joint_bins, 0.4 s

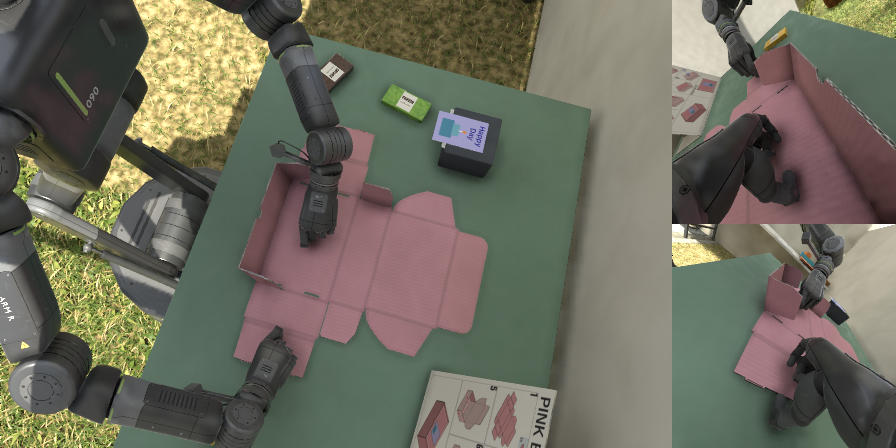R joints 29 44 -37 62 103 -73 -97, 422 -305 1, 1 17 -99, 7 98 17, 29, tips 15 17 107, 16 77 108, 6 44 74, -10 40 66, -21 39 60. L joints 42 21 -69 78 71 -51 -43, 413 -12 -1, 0 0 -100, -9 100 0, 29, tips 16 -16 107, 16 -76 107, 6 -44 74, -10 -40 66, -21 -39 60. Torso joints 378. Base. Camera 544 -383 1153, -7 32 -94, 96 29 3

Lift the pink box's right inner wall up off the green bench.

126 126 133 126 136 123 122 76 129 128 128 128 128 128 128 128 128 128 128 128 128 128 128 128 128 128 128 128 128 128 83 128 128 128 128 128 128 128 128 128 128 128 128 128 128 128 128 128 128 128
